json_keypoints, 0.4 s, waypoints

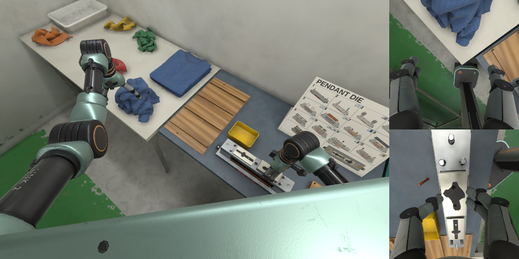R 284 -348 111, -2 1 -100, -69 72 2, 40, tips 0 -28 145, 12 29 146, -12 28 146. L 657 237 219, 0 0 -100, 0 -100 0, 126, tips 0 75 145, 12 -74 147, -12 -74 147. Base. Camera 121 -11 807, 50 -7 -87, -14 -99 0
{"right": {"points": [286.4, -349.7, 230.6, 305.0, -369.8, 110.0, 263.5, -326.7, 111.3], "thumb": [0.0, -28.4, 145.0], "index": [11.5, 28.6, 146.4], "middle": [-11.5, 28.5, 146.3]}, "left": {"points": [657.7, 236.7, 338.8, 657.4, 163.8, 218.7, 657.4, 309.9, 218.9], "thumb": [0.0, 75.1, 145.5], "index": [11.5, -74.1, 146.5], "middle": [-11.5, -74.1, 146.5]}, "base": [0.0, 0.0, 0.000]}

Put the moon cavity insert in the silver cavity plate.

{"right": {"points": [286.2, -349.4, 227.5, 299.7, -364.3, 107.1, 268.4, -331.7, 108.0], "thumb": [0.0, -3.6, 135.4], "index": [11.5, 8.4, 140.5], "middle": [-11.5, 7.6, 140.3]}, "left": {"points": [657.5, 236.8, 338.9, 657.1, 164.0, 218.7, 657.1, 310.1, 219.0]}}
